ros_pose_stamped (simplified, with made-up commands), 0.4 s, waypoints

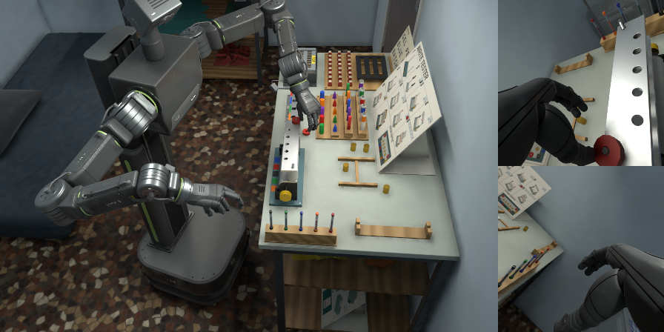R 442 -372 292, 31 14 -94, 85 40 34, 71, tips 13 -3 105, 20 81 105, 5 81 106, -8 34 56, -18 33 50. L 504 123 175, 0 0 -100, -83 56 0, 45, tips 5 -8 104, 20 -65 105, 6 -65 106, -9 -34 55, -18 -33 50. Base. Camera 831 -979 1190, -31 62 -72, 92 38 -7
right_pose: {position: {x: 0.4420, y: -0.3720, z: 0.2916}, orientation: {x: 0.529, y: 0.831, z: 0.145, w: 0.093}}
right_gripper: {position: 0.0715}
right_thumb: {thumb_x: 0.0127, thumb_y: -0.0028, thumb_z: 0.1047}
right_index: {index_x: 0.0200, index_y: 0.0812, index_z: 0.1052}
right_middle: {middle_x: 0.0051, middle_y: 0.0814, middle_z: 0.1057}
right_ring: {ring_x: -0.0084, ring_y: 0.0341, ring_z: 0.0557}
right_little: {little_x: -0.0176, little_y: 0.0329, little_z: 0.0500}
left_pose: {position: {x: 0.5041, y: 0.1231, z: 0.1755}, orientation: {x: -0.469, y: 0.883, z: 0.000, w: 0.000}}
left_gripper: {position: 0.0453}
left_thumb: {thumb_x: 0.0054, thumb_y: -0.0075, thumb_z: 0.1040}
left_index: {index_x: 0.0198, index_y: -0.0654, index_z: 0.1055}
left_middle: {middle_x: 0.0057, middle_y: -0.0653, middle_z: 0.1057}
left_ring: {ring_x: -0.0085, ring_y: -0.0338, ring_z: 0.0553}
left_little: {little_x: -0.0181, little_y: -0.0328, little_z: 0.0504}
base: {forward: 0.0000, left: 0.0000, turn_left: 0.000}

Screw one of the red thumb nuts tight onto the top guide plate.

right_pose: {position: {x: 0.4418, y: -0.3731, z: 0.2913}, orientation: {x: 0.529, y: 0.831, z: 0.145, w: 0.093}}
right_gripper: {position: 0.0719}
right_thumb: {thumb_x: 0.0126, thumb_y: -0.0027, thumb_z: 0.1047}
right_index: {index_x: 0.0203, index_y: 0.0820, index_z: 0.1057}
right_middle: {middle_x: 0.0052, middle_y: 0.0816, middle_z: 0.1057}
right_little: {little_x: -0.0174, little_y: 0.0329, little_z: 0.0501}
left_pose: {position: {x: 0.4835, y: 0.1056, z: 0.1757}, orientation: {x: -0.469, y: 0.883, z: 0.000, w: 0.001}}
left_gripper: {position: 0.0347}
left_thumb: {thumb_x: 0.0137, thumb_y: -0.0187, thumb_z: 0.1035}
left_index: {index_x: 0.0197, index_y: -0.0651, index_z: 0.1054}
left_middle: {middle_x: 0.0056, middle_y: -0.0654, middle_z: 0.1057}
left_little: {little_x: -0.0179, little_y: -0.0329, little_z: 0.0505}
base: {forward: 0.0000, left: -0.0001, turn_left: 0.000}
